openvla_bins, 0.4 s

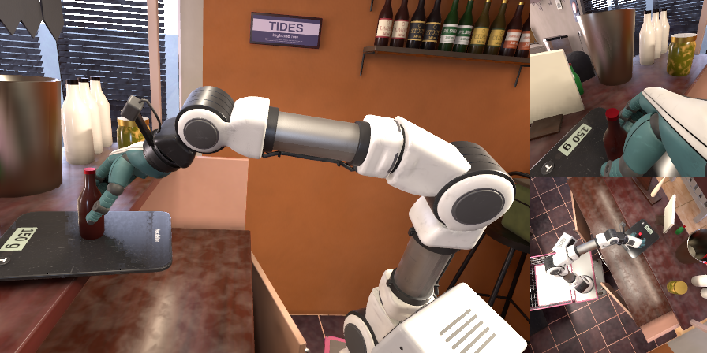R -269 45 503, -60 80 -8, -51 -31 80, 54, tips 15 12 125, 21 81 126, 4 81 126, -12 79 122. Camera 291, 7 -94 -32

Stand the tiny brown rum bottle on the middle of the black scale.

149 99 131 128 128 128 165 128 129 128 128 128 128 128 128 128 128 130 127
